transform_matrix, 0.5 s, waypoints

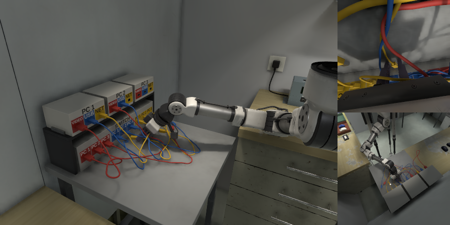R 829 -41 18, 61 25 -75, -37 93 0, 21. Base. Camera 250 507 502, 56 -71 -43, -77 -63 3
matrix: -0.696 -0.374 0.613 0.829 -0.279 0.927 0.250 -0.041 -0.662 0.003 -0.749 0.018; gripper: 0.021
base: 0.000 0.000 0.000

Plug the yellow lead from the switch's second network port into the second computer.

matrix: -0.687 -0.362 0.631 0.846 -0.264 0.932 0.247 -0.035 -0.677 0.003 -0.736 0.017
